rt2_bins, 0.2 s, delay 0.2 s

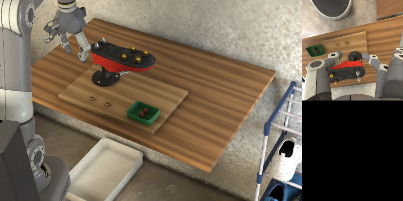R 561 -6 224, 1 0 -100, 58 81 1, 59, tips 0 -42 176, 30 122 159, 0 40 178, -30 125 157. Camera -824 -575 1211, 75 17 -64, 19 -98 -3

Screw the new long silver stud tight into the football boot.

0 116 131 129 128 128 128 156 128 128 128 128 128 128 128 128 128 128 128 128
